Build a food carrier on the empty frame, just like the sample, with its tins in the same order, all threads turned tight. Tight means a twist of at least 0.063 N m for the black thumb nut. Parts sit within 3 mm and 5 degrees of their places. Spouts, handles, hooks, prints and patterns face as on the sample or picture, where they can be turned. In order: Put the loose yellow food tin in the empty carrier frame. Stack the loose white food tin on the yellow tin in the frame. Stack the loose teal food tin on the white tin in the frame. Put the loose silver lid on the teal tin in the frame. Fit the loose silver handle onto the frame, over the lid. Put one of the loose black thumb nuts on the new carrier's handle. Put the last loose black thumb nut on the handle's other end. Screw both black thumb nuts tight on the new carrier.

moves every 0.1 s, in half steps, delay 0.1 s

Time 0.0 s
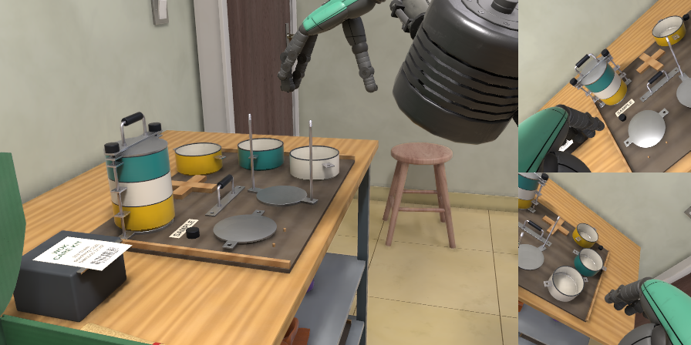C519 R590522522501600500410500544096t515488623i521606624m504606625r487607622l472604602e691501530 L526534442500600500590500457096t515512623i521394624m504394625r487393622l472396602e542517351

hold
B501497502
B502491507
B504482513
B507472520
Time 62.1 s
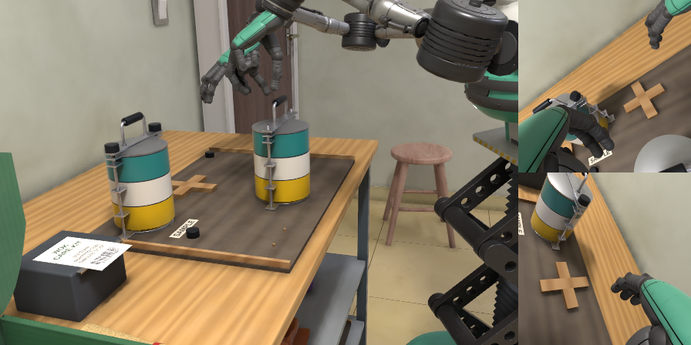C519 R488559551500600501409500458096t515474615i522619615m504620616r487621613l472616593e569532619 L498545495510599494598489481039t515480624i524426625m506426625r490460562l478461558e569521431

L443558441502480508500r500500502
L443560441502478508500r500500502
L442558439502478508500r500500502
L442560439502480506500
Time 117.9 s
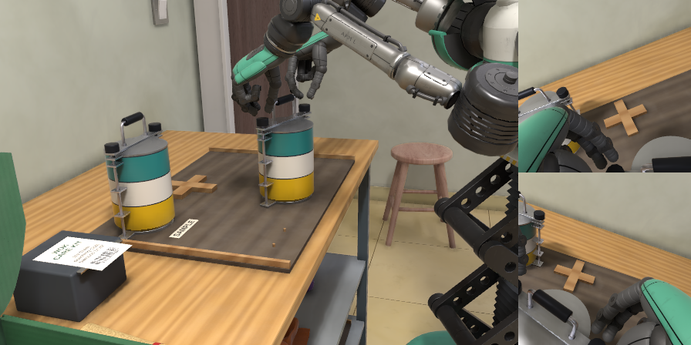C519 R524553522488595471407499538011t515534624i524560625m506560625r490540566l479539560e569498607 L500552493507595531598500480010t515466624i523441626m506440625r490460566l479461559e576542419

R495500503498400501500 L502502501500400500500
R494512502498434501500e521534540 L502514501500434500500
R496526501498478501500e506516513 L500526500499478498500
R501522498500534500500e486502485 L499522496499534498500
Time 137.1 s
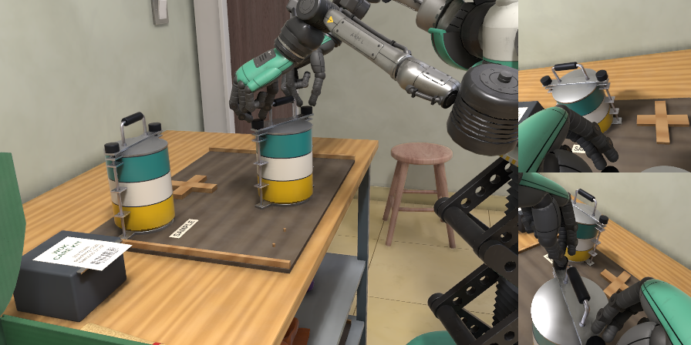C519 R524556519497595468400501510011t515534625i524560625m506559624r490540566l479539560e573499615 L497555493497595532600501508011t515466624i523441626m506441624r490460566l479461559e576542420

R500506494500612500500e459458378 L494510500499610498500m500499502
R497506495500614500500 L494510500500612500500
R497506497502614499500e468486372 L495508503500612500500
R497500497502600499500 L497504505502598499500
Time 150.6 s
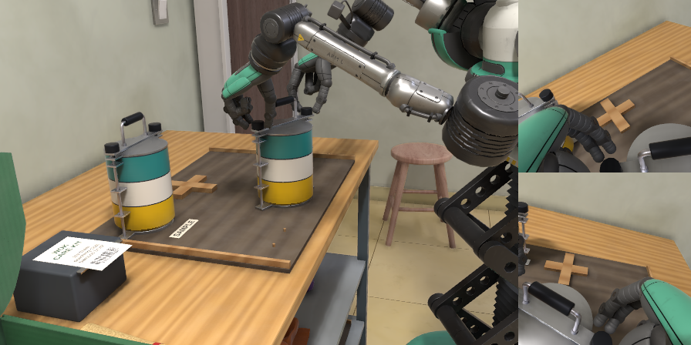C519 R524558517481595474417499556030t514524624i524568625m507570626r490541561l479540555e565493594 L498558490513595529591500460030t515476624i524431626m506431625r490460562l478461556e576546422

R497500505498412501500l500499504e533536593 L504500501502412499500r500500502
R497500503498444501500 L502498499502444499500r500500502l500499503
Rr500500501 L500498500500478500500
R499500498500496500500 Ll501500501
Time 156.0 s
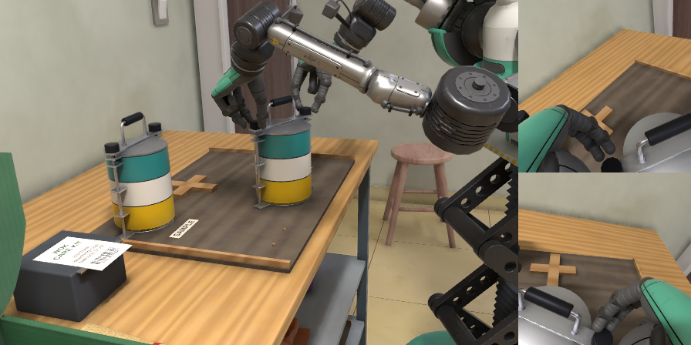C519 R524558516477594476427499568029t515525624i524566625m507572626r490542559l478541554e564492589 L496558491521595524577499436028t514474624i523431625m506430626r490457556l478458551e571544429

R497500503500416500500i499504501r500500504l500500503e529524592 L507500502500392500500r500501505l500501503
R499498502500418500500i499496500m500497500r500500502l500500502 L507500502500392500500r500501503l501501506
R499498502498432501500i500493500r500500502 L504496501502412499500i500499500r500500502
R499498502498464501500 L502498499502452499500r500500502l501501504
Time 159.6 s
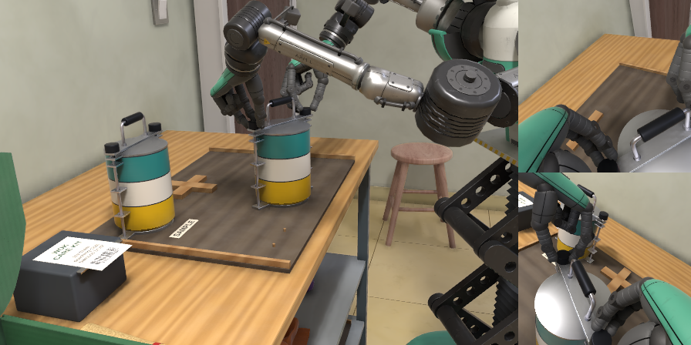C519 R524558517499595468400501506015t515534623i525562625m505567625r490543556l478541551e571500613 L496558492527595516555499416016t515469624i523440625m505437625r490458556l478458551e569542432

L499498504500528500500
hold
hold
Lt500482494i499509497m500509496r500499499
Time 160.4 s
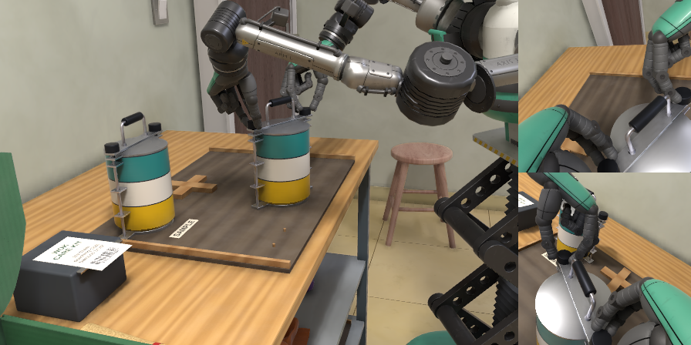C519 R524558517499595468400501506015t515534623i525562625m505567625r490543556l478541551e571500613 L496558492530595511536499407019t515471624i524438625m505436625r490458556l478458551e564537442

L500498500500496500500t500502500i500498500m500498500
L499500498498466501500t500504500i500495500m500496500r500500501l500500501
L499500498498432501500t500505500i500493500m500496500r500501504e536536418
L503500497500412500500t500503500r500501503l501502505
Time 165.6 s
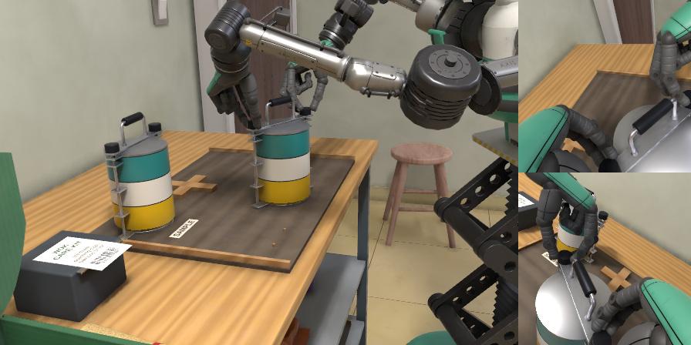C519 R524558517499595468400501506015t515534624i524562625m506566624r490543556l478541551e571500613 L496558492529595513542499409016t515470625i524439625m506438625r490457556l478458551e565538439

Lt500488497i499505499m500507498
Rt502515495i498491497m500492497 L500498500500502500500t500496499i500501499m499502499
Rt502517494i498490497m500491497 Lt500501500i500499500m499500500
Rt502518493 L502500499500502500500t500501500i500499500m500499500
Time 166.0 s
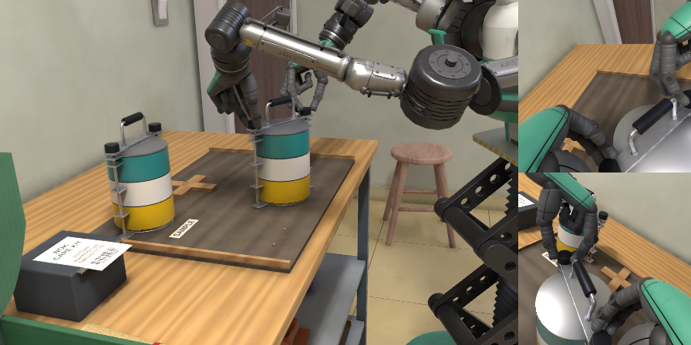C519 R524558517499595468400501506015t515534624i524562625m506566624r490543556l478541551e571500613 L496558492529595513542499409018t514470625i524438625m506437626r490457556l478458551e565537440

Ri497489496 L502500499500504500500t500502500i500498500m500498500
Rm500490496 Lt500502500i500498500m500498500
L500498500500494500500t500505500i500494500m500495500r500501502l500501501
L500498500500460500500r500502504l500502504
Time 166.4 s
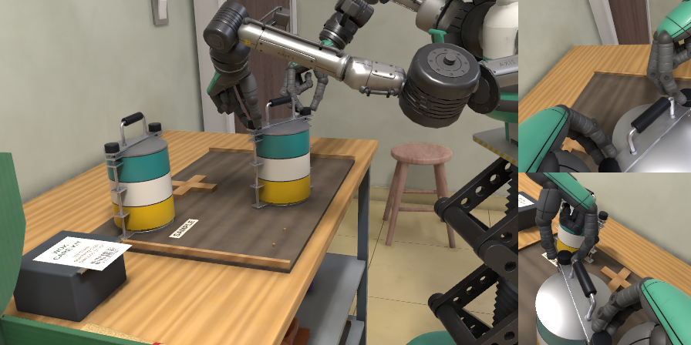C519 R524558517499595468400501506015t515534623i524562625m506566625r490543556l478541551e571500613 L496558492529595512540499408022t514472625i524436625m506435626r490457556l478458551e565537440

L501500498500426500500i500497500r500503505l501503504e541532414
L505500495500408500500r500501506l501501505
L507498496500406500500t501500499
L506498500500406500500r500499503l500500503
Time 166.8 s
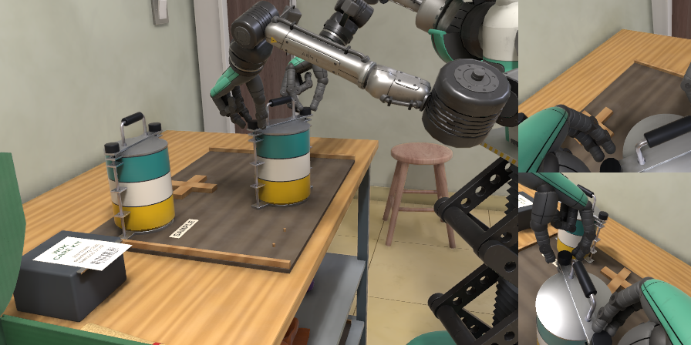C519 R524558517499595468400501506015t514534623i523561625m506566625r490543556l478541551e572500613 L496558492521595523576499435031t514476625i524431625m506430626r490460561l479461555e572542426

L504498501502406499500r500500502l500501502
L504498501502406499500r500500502l500500502
L504498501500410500500
L502498501500440500500r500501501
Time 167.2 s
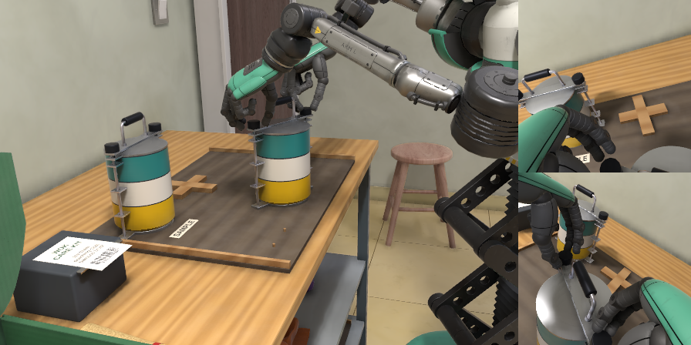C519 R524558517499595468400501506015t514534623i523562625m506566625r490543556l478541551e571500613 L496558492501595532600499498030t515476624i524431625m506430626r490459565l478461558e577542419

Lr500501501
L500500500499496498500
hold
Lt500499500i500502500m500503499
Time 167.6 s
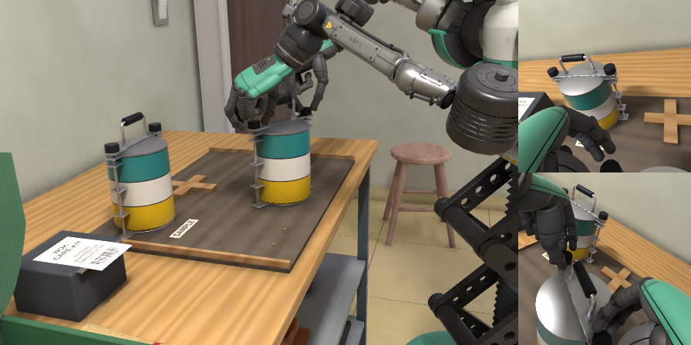C519 R524558517499595468400501506015t514534623i523561625m506566625r490543556l478541551e571500613 L496558492493595532597499524030t515476624i524431625m506430626r490460566l478461559e576542420

Lt500494500i500508500m500506499
Lt500489500i500510500
Li500505500m500505500
Lt500503500i500504500m500504500
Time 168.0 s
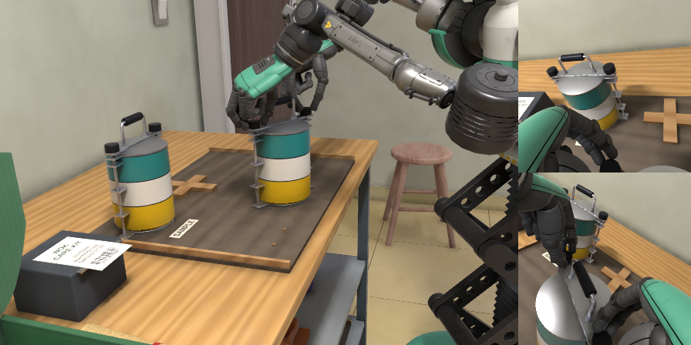C519 R524558517499595468400501506015t514534623i523561625m506566625r490543556l478541551e571500613 L496558492493595532597499524020t515472625i524438626m506436625r490460566l478460559e576542421

L500500500i499501500m500504501
Lt501493498i499504499m500501499
Lt501483496i498507497m500504497r500499498l501500498
Lt502475493i498511496m500508496r500500497
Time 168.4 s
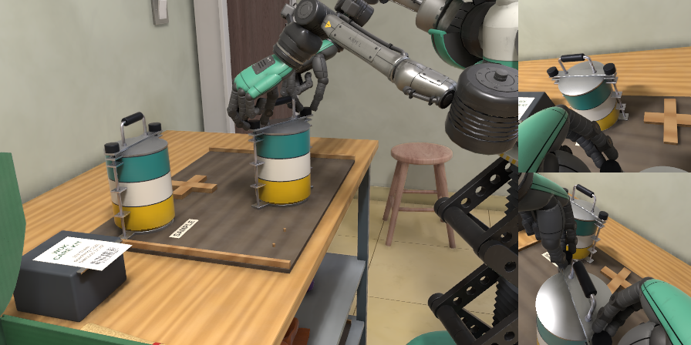C519 R524558517499595468400501506015t514534623i523561625m506566624r490543556l478541551e571500613 L496558492493595531597499524019t515472624i524439626m506438625r490460566l478460559e576542421

Lt502476493i498512496m500510496l501500497
L500500500500504500500r500500497
L498500501500534500500r500500497l500500498
L497500503500566500500i498513495r500500497l500500498e509498487
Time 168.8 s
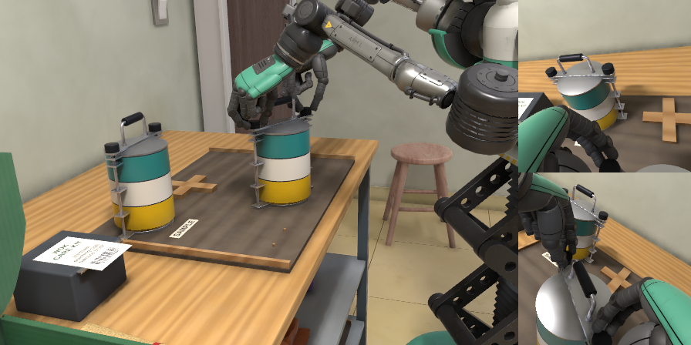C519 R524558517499595468400501506015t514534623i523561625m506566624r490543556l478541551e571500613 L496558492494595532598499520016t515470624i524439626m506438625r490460562l479460556e576542420

L499500502500554500500r500500497l500500498
Rt502516495i499491497m500491496 L500500500500522500500
Rt502517494 L501500502500504500500r500499497l500499498
Rt502519494i499490497
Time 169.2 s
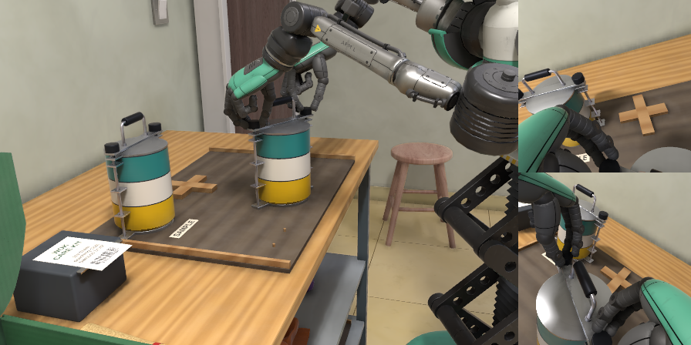C519 R524558517499595468400501506015t514533624i524561625m506566624r490543556l478541551e572500613 L496558492504595531600499490016t514470624i525440625m506438625r490460559l479460554e577542419

Rt502516495i498492498m500492497 L500500500500504500500
Rt501512497i498494499m500494498 L498502501500536500500t504477492i497512496r499499499l500499498
Rt502514495i498493498m500493497 L497502503500574500500
Rt502517494i498491497m500491496 L495500503502592499500
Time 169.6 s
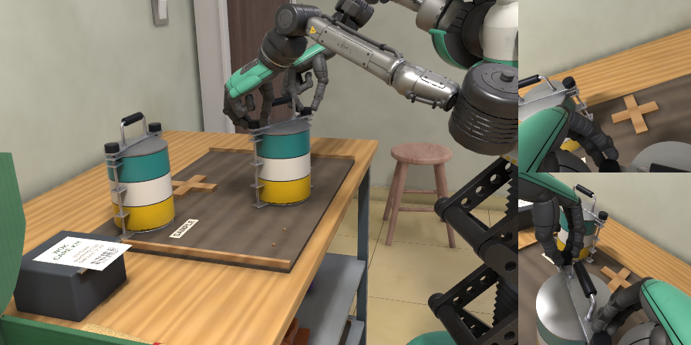C519 R524558517499595468400501506015t514533624i524561625m506566625r490543556l478541551e571500613 L496558492510595530596499473016t514470624i524440626m506438625r490459557l478459552e576542419

Rt502515495i499492497m500492497 L497500505502592499500r500499499
Rt502517494i498492497 L499500504502562501500
Rt502519493i498491497m500491496
hold
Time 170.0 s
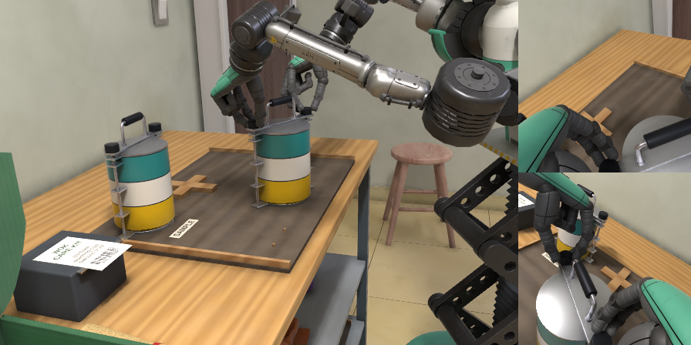C519 R524558517499595468400501506015t514533624i524561625m506566624r490543556l478541551e572500613 L496558493524595522569499428016t515470624i524439626m506438625r490458556l478459551e571541429

hold
L499500504498538501500
L500500506498572501500
Rt502515495i499493498m500492497 L500500508500556500500
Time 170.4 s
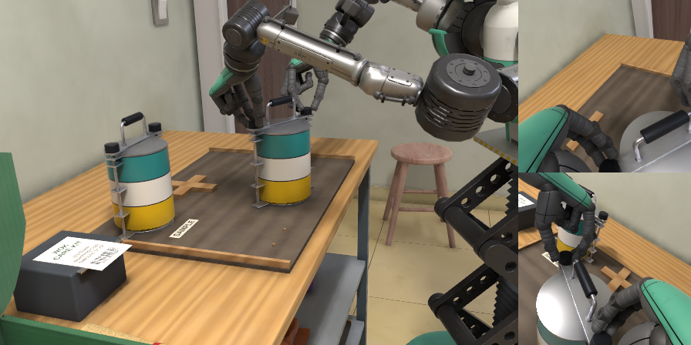C519 R525558517499595468400501506015t514533624i524561625m505566624r490543556l478541551e572500613 L496558493527595517555499416016t514470624i524439626m506438625r490458556l478459551e569540432

Rt502518494i499492497m500491497
Rt503520493
Ri498492497
Lt504482494i498509496m499507497r500499500
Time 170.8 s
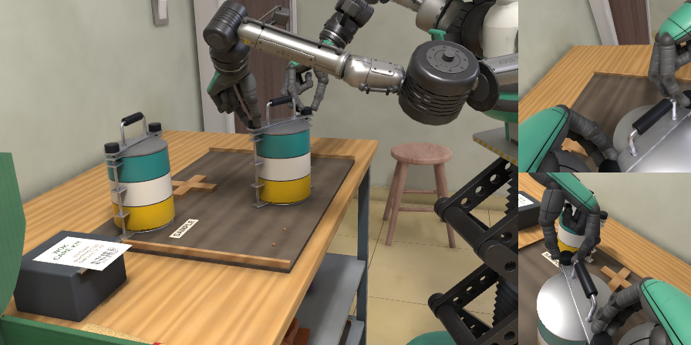C519 R525558517499595468400501506014t514533624i524560624m505566624r490543556l478541551e572500613 L496558493530595512540499408016t514470624i524440626m506438625r490458556l478459551e565536441

L502500501498502501500t501494499i499503499m500502499
Lt500501500i500499500m500499500r500501500
L500500500500502500500t500501500i500499500m501499500r500501500
L500502500500502500500t501501500i500498500m500498500
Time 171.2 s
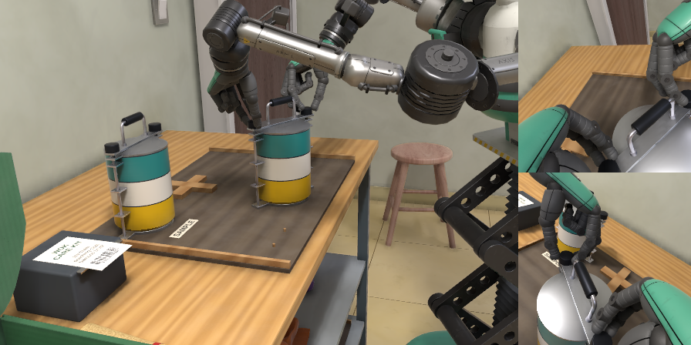C519 R525558517499595468400501506014t514533624i524560624m505565624r490543556l478541551e572500613 L496558493530595511539499408019t513472625i524439626m506437625r490458556l478459551e565536441

L500500500498502501500t501502500i500497500m500498500
L499500498498496501500t501505500i500493500m500494500r500500501l500501501
L499500498498464501500r500502503l501503503
L499502496500430500500t501502500m500497500r500501506l500502505
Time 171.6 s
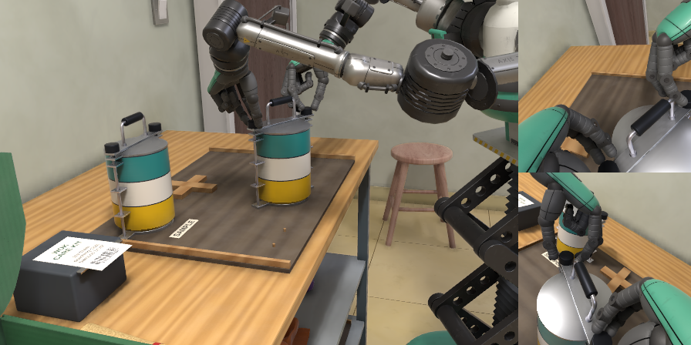C519 R525558517499595468400501506014t514533624i524560624m505566624r490543556l478541551e572500613 L496558494530595512541498409027t514475625i524434626m506433625r490458557l478459551e564536441

L503500495501412502500e547530405
L505500495501408502500r500500503l500500502
L506500498500406500500t500499500r500500502l500499503
L504498501502406499500r500500502
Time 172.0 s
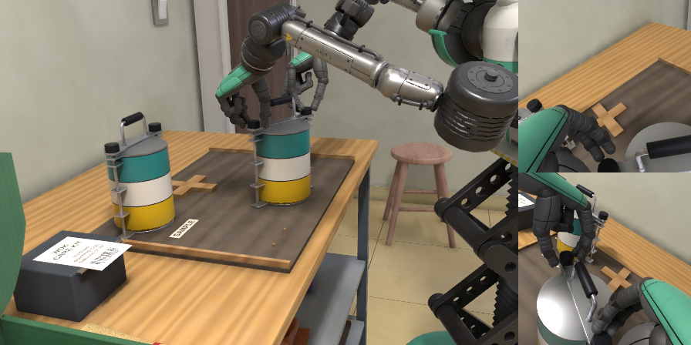C519 R524558517499595468400501506014t514533624i524560624m505566625r490543556l478541551e572500613 L496558493516595526587499451030t515476625i524431626m506431625r490460562l478461556e573542424

L504498501502406499500r500500502l500499503
L504500501499406498500r500500502
Rm500490496 L502498501500432500500r500500502l501500501
L501498502500470500500l501501501
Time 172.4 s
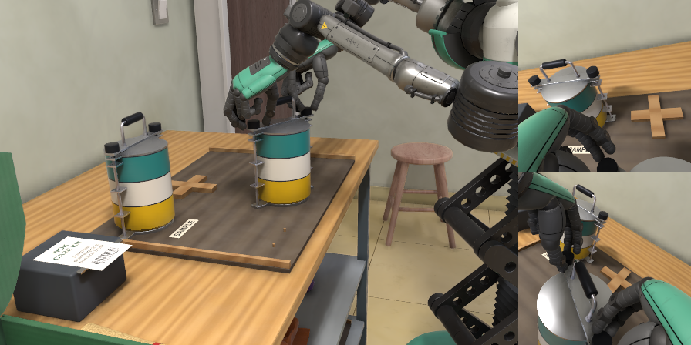C519 R524558517499595468400501506014t514534624i524560624m505566625r490543556l478541551e572500613 L496558493496595532599499516030t515476625i524431626m506431625r490460565l478460559e576541420

hold
hold
L500500500500500500500
hold
Lt500495500i500504500m500503501
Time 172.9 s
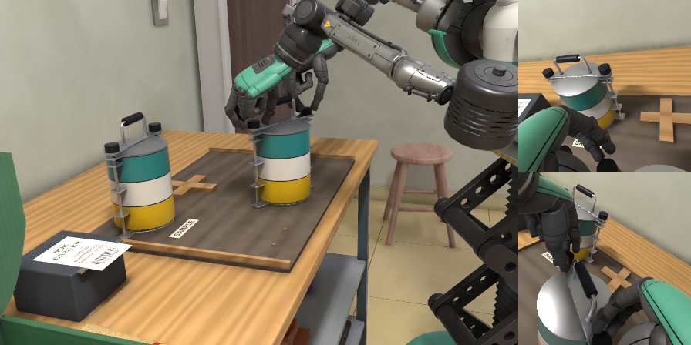C519 R524558517499595468400501506014t514534624i524560624m505566625r490543556l478541551e572500613 L496558493494595531597499522030t515476625i524431626m506431625r490460566l479461560e575541421

Lt500494500i500505500m500509501
Lt500494500i500506500m500507500
Lt500495500i500506500m500503500
Lt500499500i500504500m500503499
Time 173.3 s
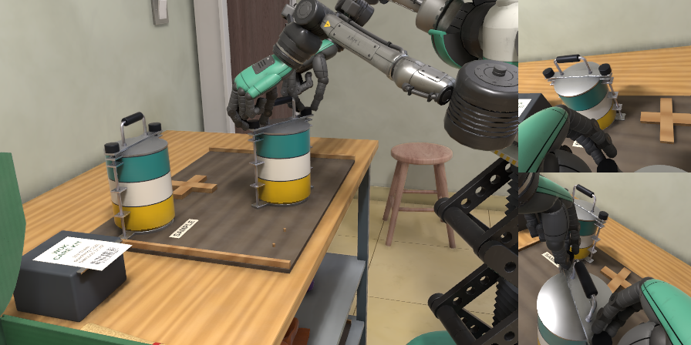C519 R524558517499595468400501506014t514533624i524560624m505566625r490543556l478541551e572500613 L496558493494595531597499522020t515471625i524436626m506435626r490460566l479461560e575541421

Lt501490497i499504498m500507497r500500499l500500499
Lt501483494i499506497m500511495r500500497l500500497
Ll501500497
L500500500500510500500t501484495i499506498m499512496r500500497
L497500497500546500500r500500497l501499497e509498487
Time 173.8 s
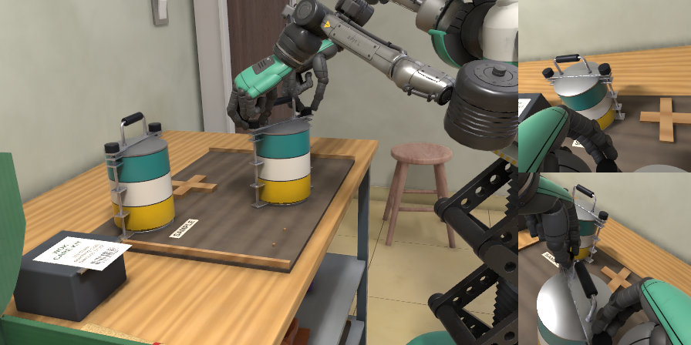C519 R524558517499595468400501506014t514534624i524560624m505566625r490543556l478541551e572500613 L496558493494595531598499522016t515468624i524439625m507436626r490460563l479461557e575541421

L495498495501566502500
L495498495501546502500t500482494i499506498r500500497l500500498
Rt502519493i499493498m501490495 Lt499479493i499507498m500512495r500500497l500500498
L500498500t498477492i499508498m500512495l500500498
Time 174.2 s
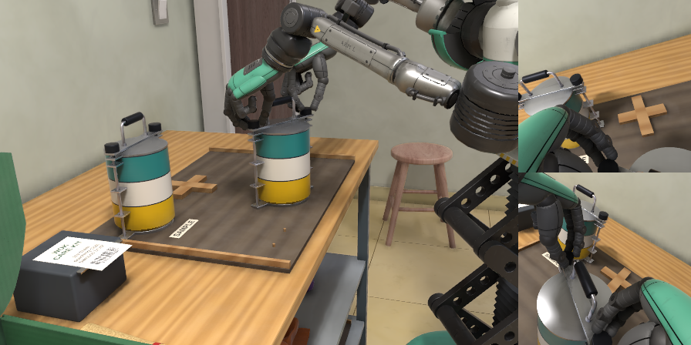C519 R524558517499595468400501506014t514534624i524560624m505566625r490543556l478541551e572500613 L496558493504595531599500488016t518469624i524439625m506438626r490460560l479460554e577541419

Lr500499498l500499498
L500498500502512499500t497477491l500499498
L498500499502546499500i498508497r499499498
L496498501500568500500
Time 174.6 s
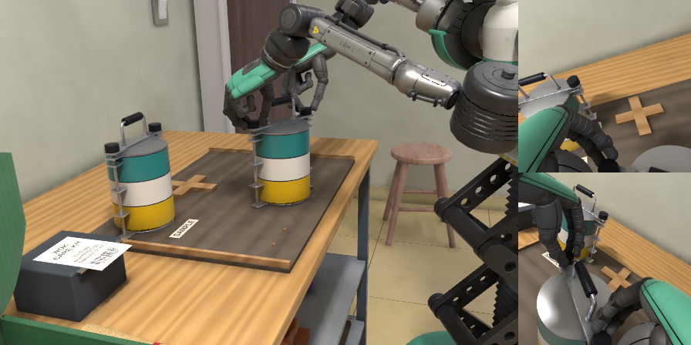C519 R524558517499595468400501506014t515534624i524560625m506566624r490543556l478541551e571500613 L496558493506595531598500481016t518469624i524439625m506437626r491459558l479459552e577541419

L496498501500548500500t495477492i498509497r499499499l500499499
L499498502502518499500t492478491r500498499
hold
hold
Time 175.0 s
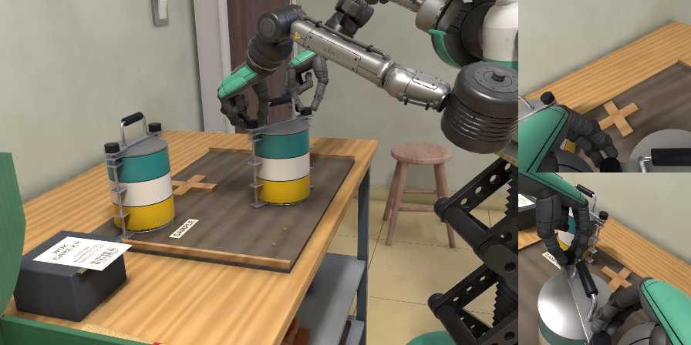C519 R525558517499595468400501506014t515534624i524560625m506566624r490543556l478541551e571500613 L495558493514595528590500456016t521469624i524438625m505438625r490458556l478458551e575542422

L499498502499542498500t490478491i498511496
L498498507499576498500
L498500509501560498500
L502500508501526498500t495479492i497515495
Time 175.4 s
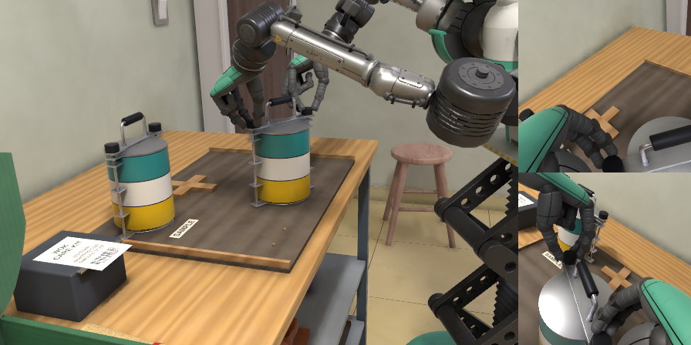C519 R525558517499595468400501506014t515533624i524559624m506565624r490543556l478541551e572500613 L495558493522595522571500430014t513467623i525436626m505439625r490457556l478458551e571541427

Lt500480493m501509496
hold
hold
Lt500485495i498512496m500507497
L505500505500504500500t500495498i499504499m500502499
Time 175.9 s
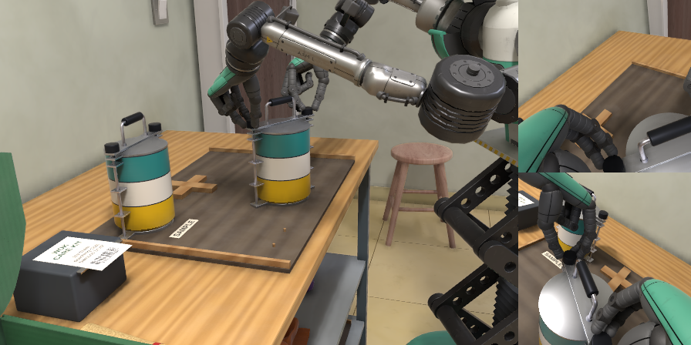C519 R525558517499595468400501506014t515532624i524559624m506565624r490543556l478541551e572500613 L494558493523595521568499426014t513467624i525436626m505440625r490457556l478458551e569540430

Lt500501500i500499500m500499500
L503500503501506498500i500499500m500498500
Rt501521492i498495498m500492497 L503500503t500501500i500498500m500498500
L503500503499498498500t500502500i500498500m500498500
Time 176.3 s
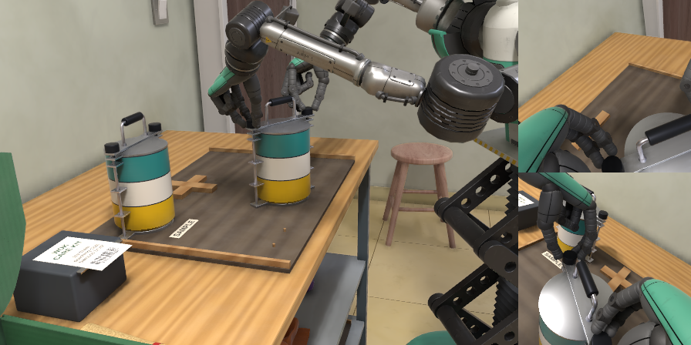C519 R525558517499595468400501506014t515533624i524559624m506565624r490543556l478541551e572500613 L495558493524595520565500424018t512469624i525434626m505438625r490457556l478458551e569540431

L503500503498466501500t501505500i500495500m500493500r500501501l500501501
L503502503500438500500t502506500i499497499m501492500r500501502e530506449
L504502501502450499500t503506500m502493500r500502506l501502505
L502500499t502503501i499500500m501498501r500501504l501501504
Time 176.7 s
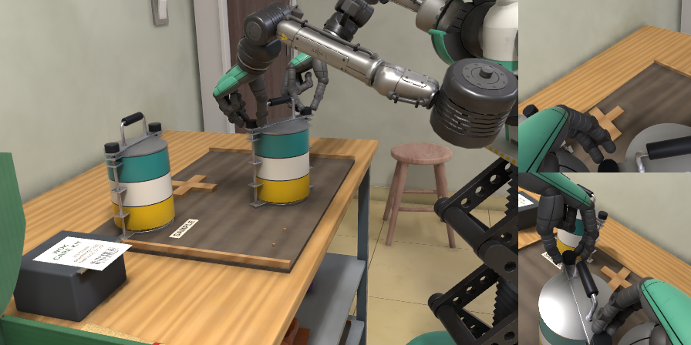C519 R524558517499595468400501506014t515534623i524560624m506566624r490543556l478541551e572500613 L495558494518595526583500445029t514475624i524430625m505431625r490458557l478459552e572541425

Rt501518494i499493498m500489496 Lt501500500m501501500r500503504l501501506
L498500501t500499500r500502503
Li500501500m500501500r500501503l500501504
Lr500500502l500500502
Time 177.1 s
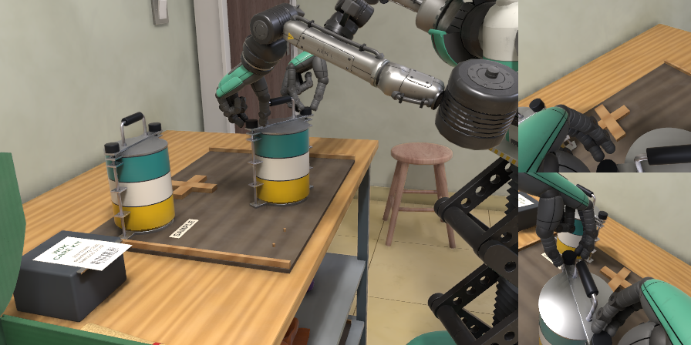C519 R524558517499595468400501506014t514534624i524560624m506566624r490543556l478541551e572500613 L495558494517595527585499448030t515476624i524430626m506431625r490461563l479461558e573541424

Lt500495500i500506500m500505500r500499503l500500501
Lt500490500i500508500m500510500
Li500506500m500505500
Lt500499500i500506500m500500499
Lt501493498i499504499m500505498r500500499
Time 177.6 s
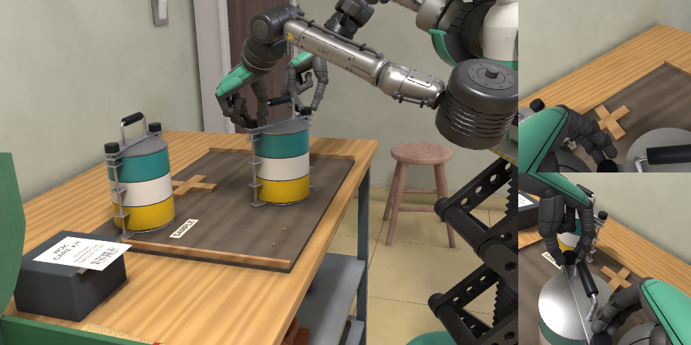C519 R524558517499595468400501506014t514534624i524560624m506566624r490543556l478541551e572500613 L495558494517595527585500448019t515471625i524437626m506436626r490460566l479461559e573541424

Lt502483494i499507497m500510496r500500497l500500497
Lt502479492i498508496m499512495l501500497
Lt502484494i499506497m499509496r500500497
L498500499498522501500t502483495i499507498m499511496r500500497l501499498
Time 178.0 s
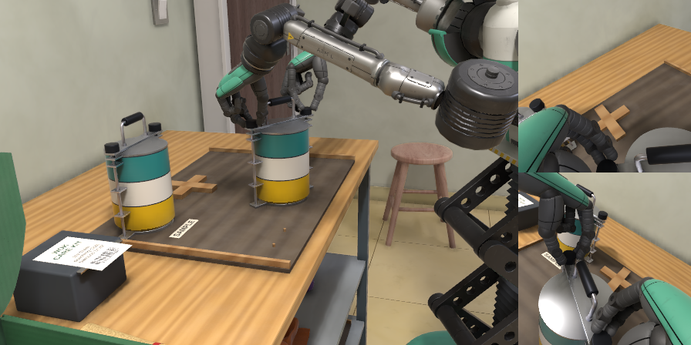C519 R524558517499595468400501506014t515534624i524560625m506566624r490543556l478541551e572500613 L495558494517595527585499448017t515469624i523440625m506436625r490460564l479461557e573541424

L494498500498566501500r500500497l501500498
L494498502500578500500t501482495i499508498r500500497l500500498
Rt501519493i498492498m500488495 L497498503502546501500t499479492i499509497m500510496r500500497l500500498
L500498500501514502500t496480493i499507498m500508497l500500498
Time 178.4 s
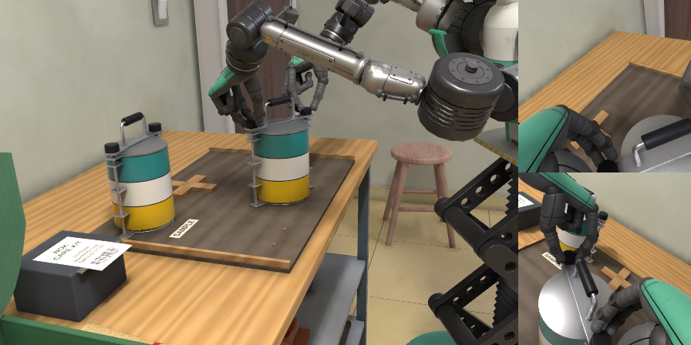C519 R524558517499595468400501506014t515534624i524560625m506566625r490543556l478541551e571500613 L495558494525595519562499421015t519469624i523440625m505438624r490460561l479460555e568539432

Lt494482494r500499498l500499498
Lt494480493i498508498m500509497r500499498l500499498
Rt500511497i499496499m500493498 L500498500t497489496i499505498m500505498r500500499l500500499
R500502500500502500500t500501500i500499500m500499500 L500498500499502498500t500499500i500501500m500501500r500501501l500501501
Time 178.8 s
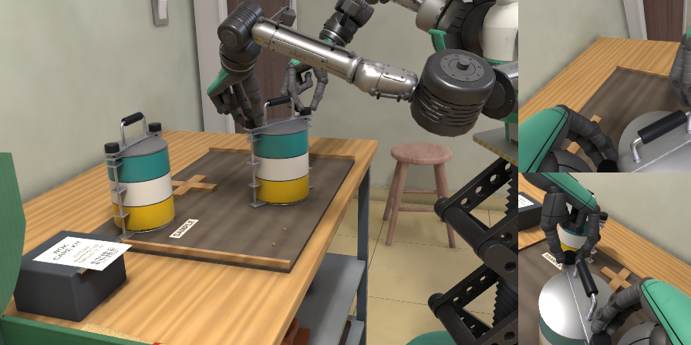C519 R524558517499595468400501506014t515534624i524560625m506566625r490543556l478541551e571500613 L495558494525595517557500418014t519469624i523440625m505438625r491460557l479459552e567539434

Rt500499500i500501500m500501500 L500498500499504498500t500501500i501499500m500499500
R502502499500504500500t500499500i500502500m500502500 L500498500500504500500t500501500i500498500m500498500
Rt500499500i500503500m500502500 L500498500500504500500t499501500i500498500m500497500
R502502499500504500500t500498500i500503500m500503500 L500498500500504500500t499502500i500497500m500497500
